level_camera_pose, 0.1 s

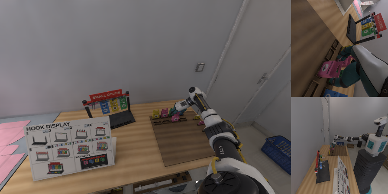R 269 561 594, -6 95 30, -98 0 -20, 62, tips 15 8 124, 24 85 125, 6 85 125, -10 40 66, -22 39 60. Base. Head -31 33. Camera 672, 0 56 83, 100 -1 0
R567640399494595530402500480062t500500500i500500500m500500500r500500500l500500500 B500500500 E500500

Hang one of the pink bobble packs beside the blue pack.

R567643399494595530402500481062r500500501
